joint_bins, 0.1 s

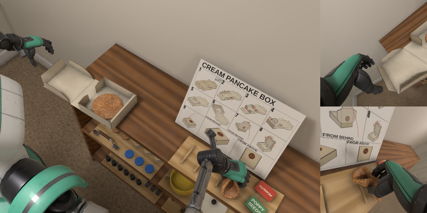R joints 67 72 -73 90 43 -67 80, 547 -492 809, 0 0 -100, 64 -77 0, 30, tips 16 25 123, 21 67 125, 4 73 124, -12 70 121, -28 71 110. L joints 2 48 23 116 52 -76 4, 477 420 899, 8 -1 -100, -100 3 -8, 74, tips 15 -2 125, 21 -91 125, 4 -91 125, -13 -92 122, -28 -94 108. Torso joints 220. Base. Camera 13 -578 1948, 45 35 -82, 61 -79 0

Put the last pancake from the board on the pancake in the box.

128 128 128 128 128 128 128 80 128 127 128 128 128 128 128 128 128 128 127 128 128 127 128 128 128 128 128 128 128 128 197 128 128 128 128 128 128 128 128 128 128 128 128 128 128 128 128 128 128 128
